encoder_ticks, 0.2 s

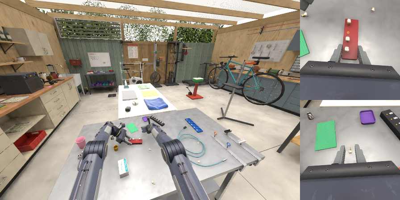R joints -22 80 -24 38 39 16 140, 818 48 47, 74 36 -57, 43 -90 0, 26. L joints 3 74 -29 33 53 85 68, 680 160 18, 2 -72 -70, -100 -3 0, 40. Torso joints 494. Base. Camera 67 1 691, 90 0 -43, 0 -100 0
1799,2960,1777,2485,2493,2236,3644,26,2086,2892,1717,2419,2657,3017,2826,40,494,0,0,2048

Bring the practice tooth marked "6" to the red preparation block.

1803,2984,1767,2457,2494,2238,3657,26,2087,2893,1718,2417,2657,3018,2828,30,494,0,0,2048
